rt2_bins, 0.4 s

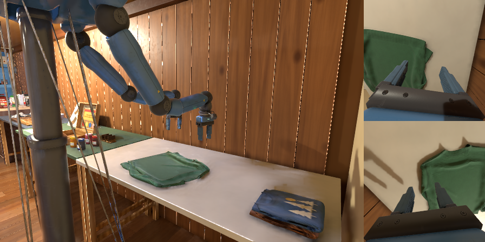R 600 -176 191, 0 0 -100, -100 8 0, 53. L 629 139 192, -5 1 -100, 100 -8 -5, 81. Base. Camera -226 -932 482, 64 74 -17, 76 -65 0

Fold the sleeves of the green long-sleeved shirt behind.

0 128 128 125 128 128 128 111 129 128 125 128 128 128 36 128 128 128
